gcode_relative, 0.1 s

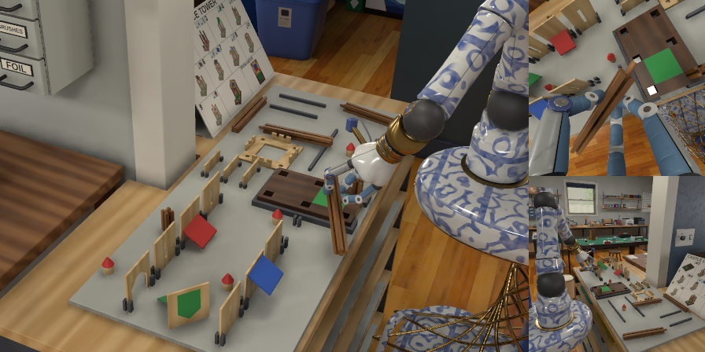R 333 360 142, 55 -2 -84, -70 -55 -45, 10, tips 0 -27 145, 5 2 147, -5 2 147. Base. Camera 37 1525 991, 30 -77 -57, -92 -40 4

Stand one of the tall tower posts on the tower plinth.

G91 G1 X8.8 Y-12.6 Z7.8 A-4.1 B-4.8 C4.0 S24.5
